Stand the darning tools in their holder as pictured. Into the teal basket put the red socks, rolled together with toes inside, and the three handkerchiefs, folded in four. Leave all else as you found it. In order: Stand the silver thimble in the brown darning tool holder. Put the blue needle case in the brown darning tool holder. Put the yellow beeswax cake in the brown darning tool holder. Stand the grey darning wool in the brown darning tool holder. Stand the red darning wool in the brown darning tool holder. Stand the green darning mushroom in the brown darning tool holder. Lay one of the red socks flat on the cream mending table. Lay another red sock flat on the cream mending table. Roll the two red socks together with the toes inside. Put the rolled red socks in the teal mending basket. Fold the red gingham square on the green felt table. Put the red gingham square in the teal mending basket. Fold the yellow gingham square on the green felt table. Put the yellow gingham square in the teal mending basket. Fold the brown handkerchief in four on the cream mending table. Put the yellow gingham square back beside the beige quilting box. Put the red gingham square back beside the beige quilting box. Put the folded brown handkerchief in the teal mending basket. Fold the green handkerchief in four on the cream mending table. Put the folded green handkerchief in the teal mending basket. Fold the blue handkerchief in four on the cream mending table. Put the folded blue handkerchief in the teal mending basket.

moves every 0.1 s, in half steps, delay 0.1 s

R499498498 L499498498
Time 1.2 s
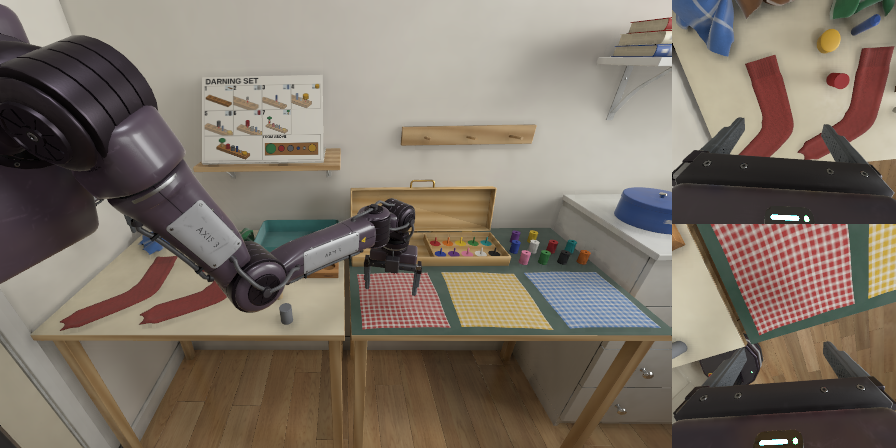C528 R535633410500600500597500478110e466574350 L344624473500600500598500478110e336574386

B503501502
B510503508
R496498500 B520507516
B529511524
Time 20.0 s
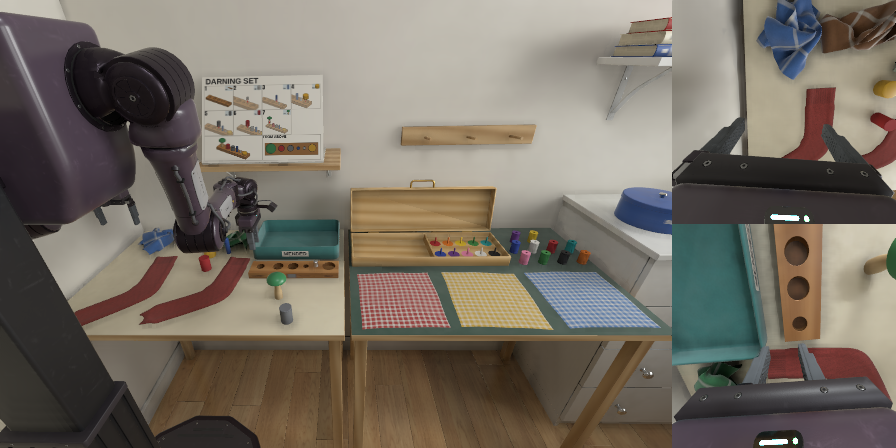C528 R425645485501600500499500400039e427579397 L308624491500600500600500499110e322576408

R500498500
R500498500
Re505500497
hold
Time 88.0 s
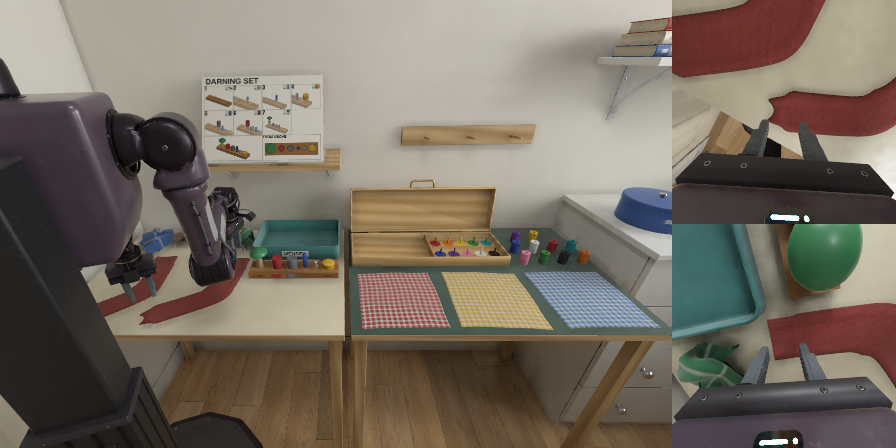C528 R405655491500600501486501401042e425606403 L358650423500600500588500547042e320604347

R537498485500510500500 L519498500500508500500 B501500522
R536498486500508500500e499500479 L516498500500508500500 B501501522
R536498486500508500500 L516500500500508500500 B501501521
R534498487500508500500 L516500500502508499500 B501500520
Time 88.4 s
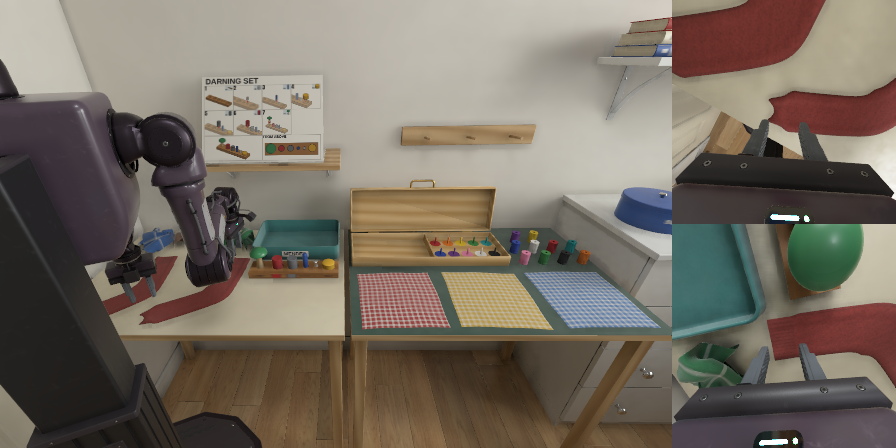C528 R405655491499600500486500401042e423606403 L358650423499600500588501547042e322605346

R532498488500508500500 L514498501502508499500 B501500519
R531498489500506500500 L514498501500506500500 B501500517
R529500490499506498500 L514500501500506500500 B501500516
R526500489502506499500 L513500499500506500500 B501500515
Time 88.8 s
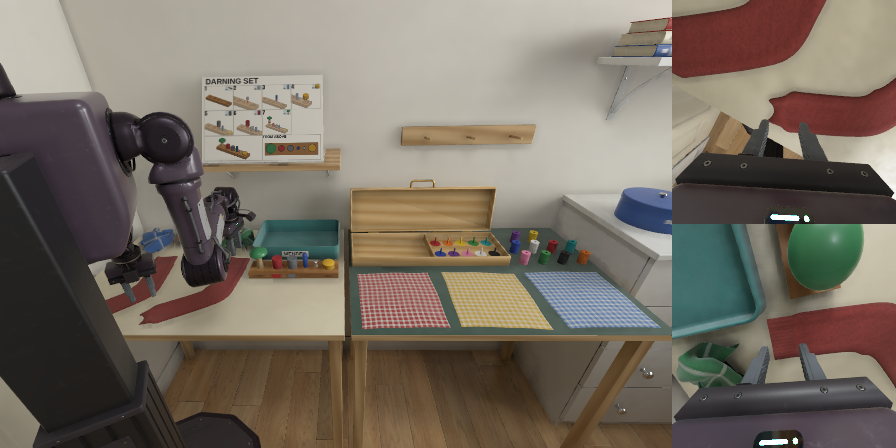C528 R405655491499600500486500401042e421606403 L358650423499600500588500548042e323605345

R523498491502506499500 L511498498499506498500 B500500514
R520498491500504500500 L509498499499506498500 B500500512
R521498492500504500500 L509500499500504500500 B501501511
R517498493500504500500 L509500499 B501501510
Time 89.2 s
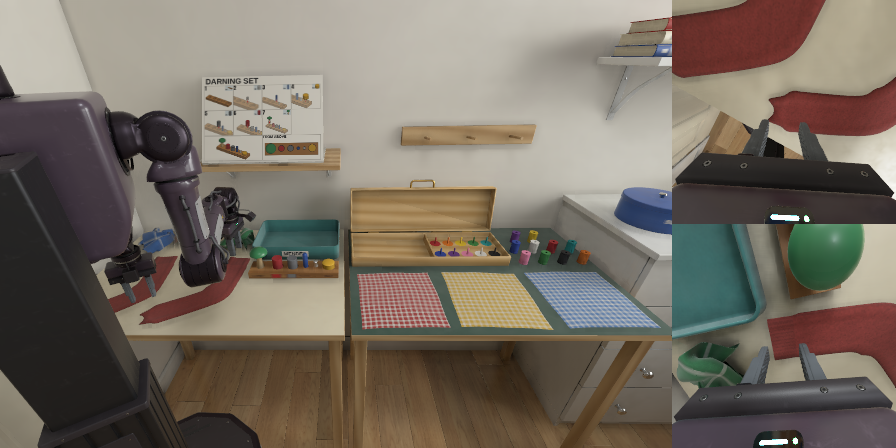C528 R405655491500600500487500401042e420606402 L358650423500600500588500547042e325605345

R511498496 L504500500500502500500 B500500508
R509498495500502500500 L503498498502504499500 B500500506
R509498495500502500500 B500500504
B500500503
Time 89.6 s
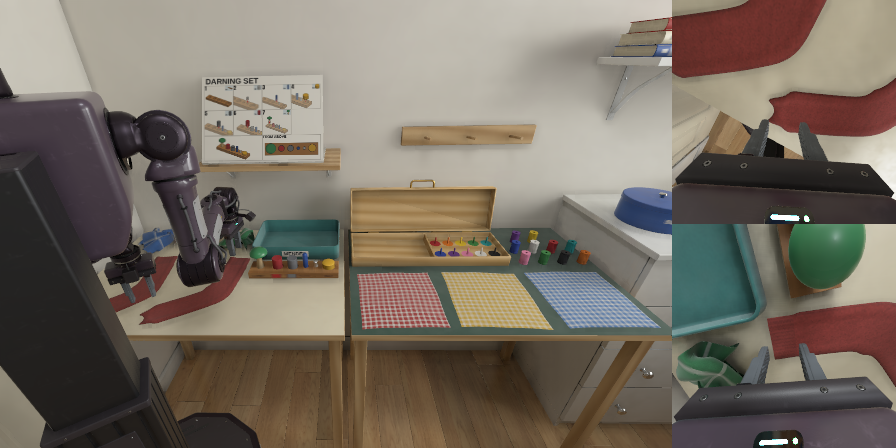C528 R405655491499600500487500401042e419606402 L358650423500600500588500547042e325605344

L501500497500500500500
hold
L500498500
Le509500504
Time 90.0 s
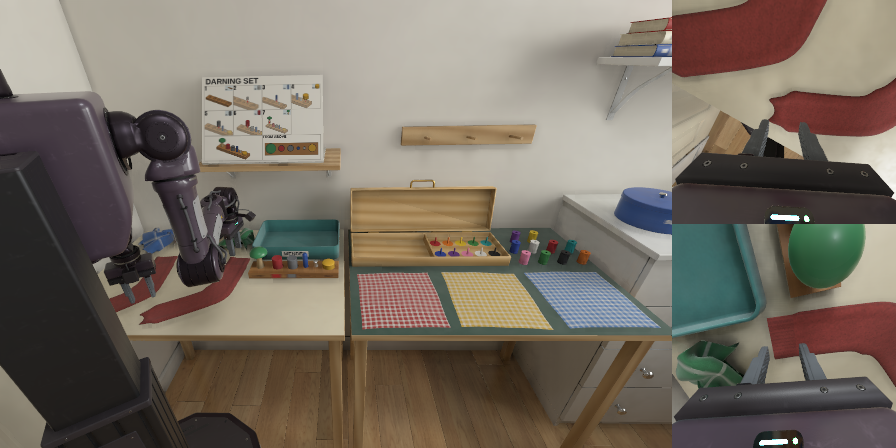C528 R405655491500600500487500401042e419606402 L358650423500600500588500548042e325605344

hold
hold
L498500497
hold
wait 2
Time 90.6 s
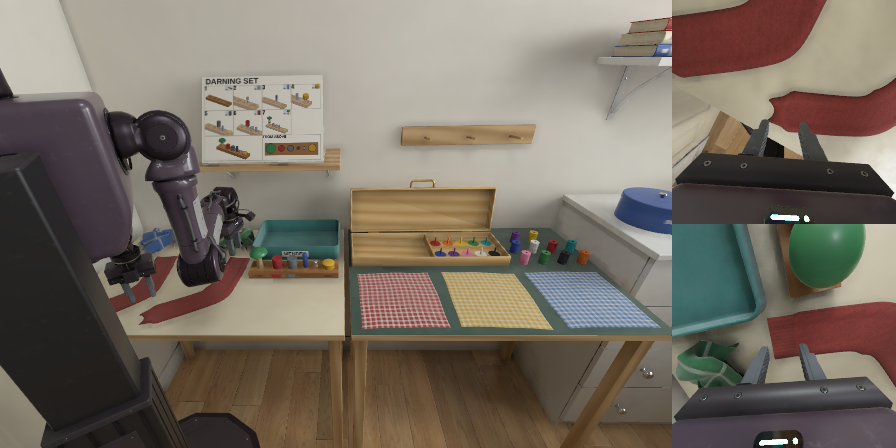C528 R405655491500600500487500401042e419606402 L358650423500600500588500548042e326605344

R500504500 L497506495
R499510503 L494514494
R498514504500498500500 L493522492
R498516504 L493526492500502500500
R499518503500498500500 L493528492
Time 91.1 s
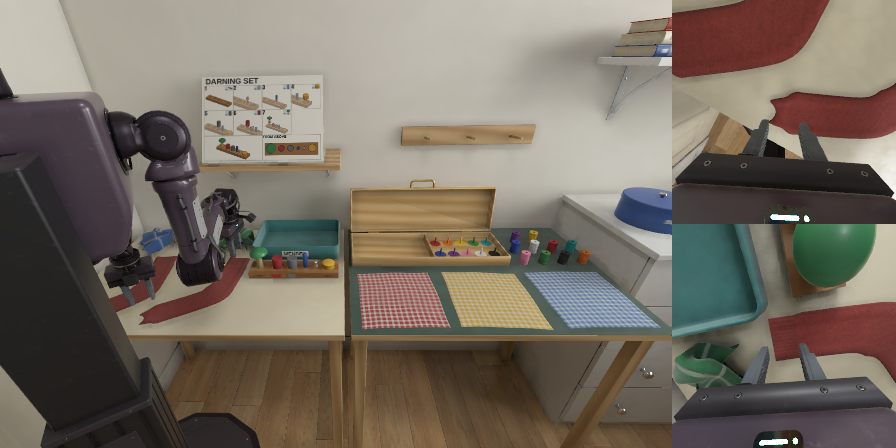C528 R404657492500600500487500401042e418606403 L357653422500600500588500548042e324605344

R501520502 L493530492
R500522500502498499500 L496532493
R499522498502496499500 L496532493
R499520498 L497530495500502500500
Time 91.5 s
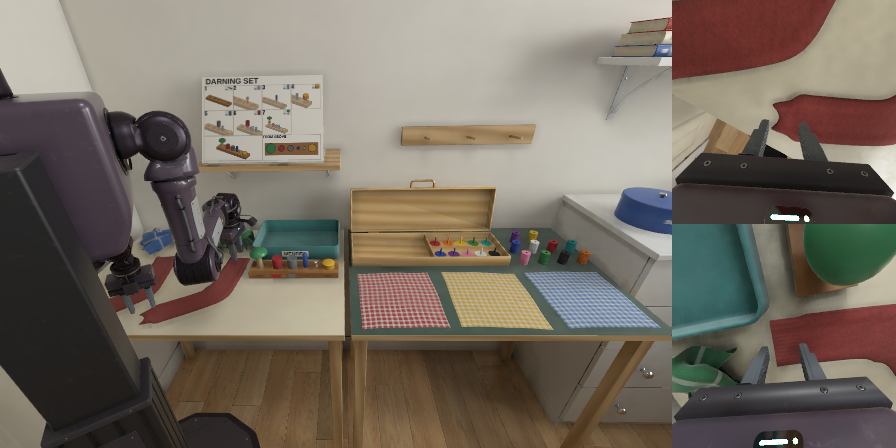C528 R405662493500600500489500401042e416606404 L356660421500600500588500547042e318606345

R499518498500498500500 L498526497
R499516498 L498522497
R499512498 L498518497
L499512498
